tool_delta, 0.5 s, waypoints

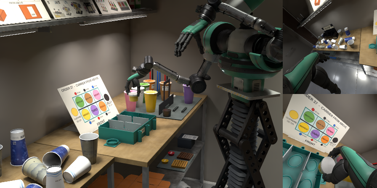R -51 552 2052, 1 100 2, -77 -1 64, 54, tips 15 12 124, 24 81 125, 6 81 125, -10 43 56, -22 42 51. L 196 224 1477, 0 100 0, 93 0 37, 96, tips 15 12 123, 21 -106 124, 4 -106 125, -13 -107 122, -28 -104 102. Base. Camera 754, 0 26 97, 100 1 0

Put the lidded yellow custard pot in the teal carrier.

R688433527499501460485t502522497i500488498m501489497r500500500l500500500 L500500500 B500500500
